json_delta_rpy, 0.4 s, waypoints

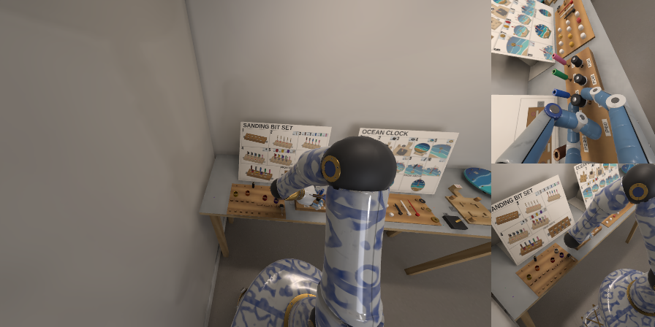R 493 21 925, 50 -65 -57, -53 29 -80, 27, tips 0 29 102, 17 13 148, -12 8 147. Base. Camera 15 180 1541, 64 25 -72, 36 -93 0

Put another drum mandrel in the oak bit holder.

{"arm": {"position": {"x": 0.0, "y": 0.0, "z": -10.0}, "rotation": {"roll": 0.3, "pitch": -0.1, "yaw": -0.1}, "grip": 0.08, "thumb": {"thumb_x": 0.0, "thumb_y": -0.2, "thumb_z": -0.5}, "index": {"index_x": -7.6, "index_y": -1.4, "index_z": -2.0}, "middle": {"middle_x": 7.9, "middle_y": -1.4, "middle_z": -3.3}}, "base": {"forward": 0.1, "left": 0.0, "turn_left": 0.0}}
